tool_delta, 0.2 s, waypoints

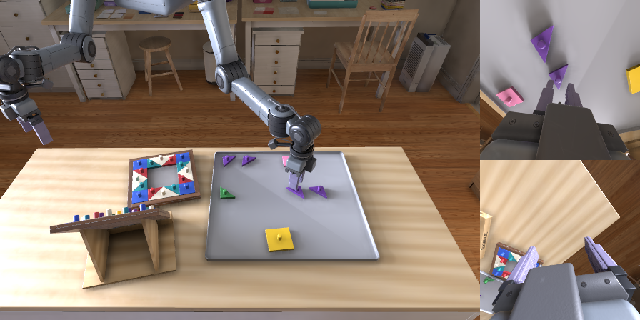R -622 579 734, 0 100 0, -81 0 59, 94. L 173 734 669, 0 100 0, -55 0 -83, 27. Camera 788, -1 69 72, 100 1 0

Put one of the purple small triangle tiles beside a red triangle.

R500500500 L506495501500500500500
